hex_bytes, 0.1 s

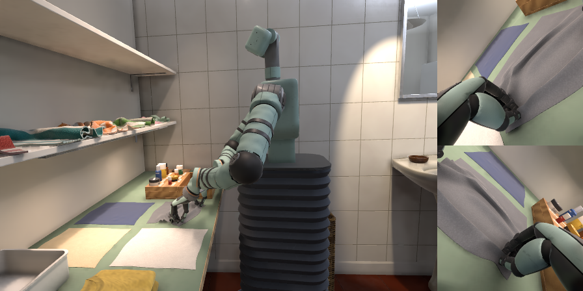R -100 426 1169, -5 100 2, -93 -5 37, 0, tips 14 35 103, 18 47 105, 4 47 104. L -163 426 999, -1 100 0, 96 1 -29, 0, tips 14 -36 103, 17 -46 104, 4 -46 104. Base. Camera 438, -1 14 99, 100 4 0

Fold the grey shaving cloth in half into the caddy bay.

7FF8147B08168017E1FFF8008008007FE7E97FA8008008008008007B67FC80381DFFF800800800800800800800800800800800800
